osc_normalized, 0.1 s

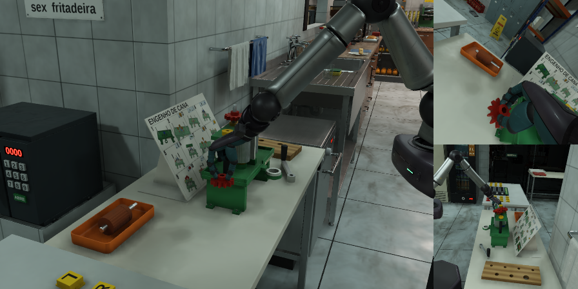R 640 17 904, 0 0 -100, 92 -40 0, 18, tips 16 29 124, 24 62 125, 6 62 126, -10 41 58, -21 40 52. Base. Camera 612 1075 1380, 4 -94 -34, -100 -5 1

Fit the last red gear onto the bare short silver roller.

[-0.035, -0.050, 0.135, 0.001, 0.001, 0.094, 0.93, 0.000, 0.000, 0.000, 0.000, 0.000, 0.000, 0.000, 0.000, 0.000, 0.000, 0.000, 0.000, 0.000, 0.000, 0.000, 0.000, 0.000, 0.000]
